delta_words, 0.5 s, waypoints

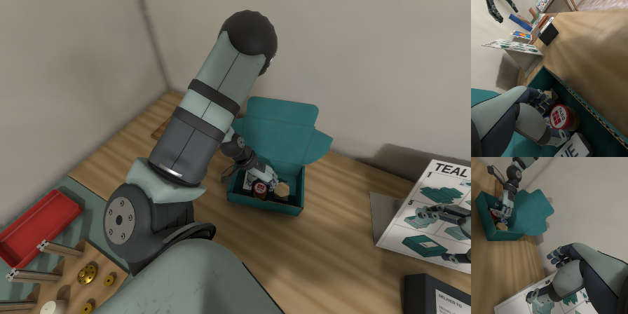R 401 404 96, -5 96 26, -20 -26 94, 66, tips 12 0 105, 18 79 106, 3 78 105, -11 79 103. L 82 584 295, 1 100 -1, -97 1 23, 54, tips 12 -6 105, 18 -73 106, 3 -72 105, -11 -73 103. Base. Head 48 54. Camera 647, 0 82 58, 100 0 0

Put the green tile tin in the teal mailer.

R near 2 tipaway 0 close 1t500500500i500500500m500500500r500500500 L left 52 up 55 away 28 ccw 12 open 1t500501500i500500500m500500500r500500500 B500500500
